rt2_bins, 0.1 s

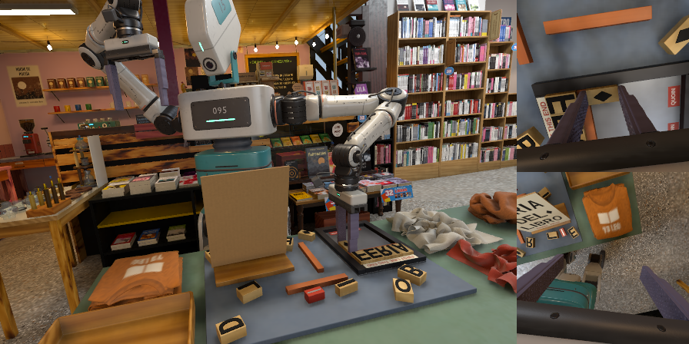R 338 -156 483, 0 0 -100, 0 -100 0, 128. L 267 384 42, 0 -1 -100, -92 -39 0, 50. Base. Camera 1018 297 423, -96 -20 -20, -19 98 -8

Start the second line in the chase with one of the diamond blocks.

0 128 128 128 128 128 128 0 128 128 128 128 128 128 126 128 128 128
